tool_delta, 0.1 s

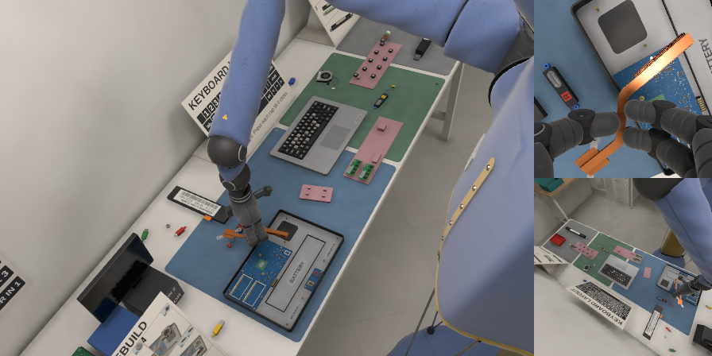R -210 1143 751, -1 100 1, 44 1 -90, 2, tips 0 -15 159, 15 10 161, -15 10 161. Base. Camera 1239, -11 77 63, 99 14 0

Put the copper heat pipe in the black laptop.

R512504500500500454498t500510494i500493496m500493496 B500500500
